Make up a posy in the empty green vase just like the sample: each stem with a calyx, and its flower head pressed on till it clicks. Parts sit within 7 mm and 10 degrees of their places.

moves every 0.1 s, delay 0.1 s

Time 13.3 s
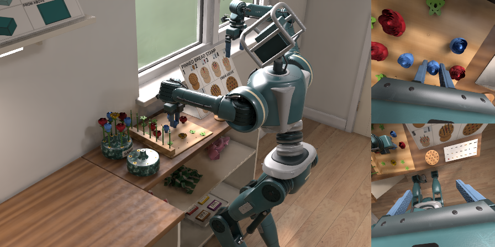C531 R560715770501600500561500579110e621683806 L488800750500600500561500579029e486717679

L484463487500500500500
L477464482
L473469478
L470472476500500500500
L468474475
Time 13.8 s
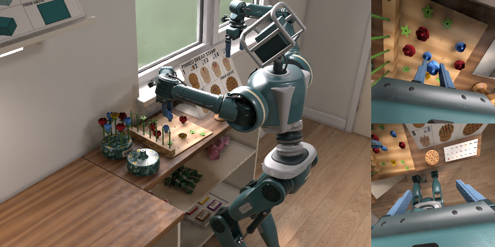C531 R561715769501600500561500579110e622684806 L479782742500600500561500580029e484710669

L467475474e498490477
L467477474e499491479
L468478474e500493480
L469478475e500495483
L475482480e500496489
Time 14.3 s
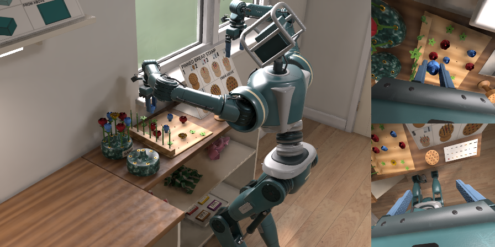C531 R561715769501600500561500579110e622684806 L461769728500600500561499580029e482705656

L483488487
L491494493
hold
hold
hold
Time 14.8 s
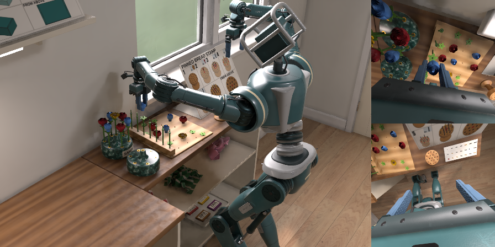C531 R561715769501600500561500579110e622684806 L453763721500600500561500580029e483704652

hold
hold
hold
L501501500
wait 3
L500508500
L500516499
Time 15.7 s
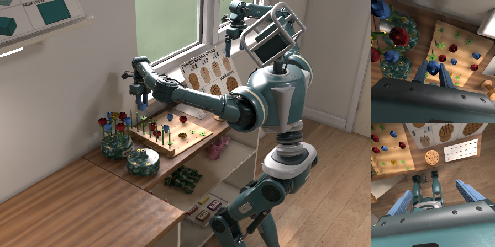C531 R561715769501600500561500579110e622684806 L453764721500600500561500580029e482705652

L500518499
L500517499
L500517500
L500516500
L501514499
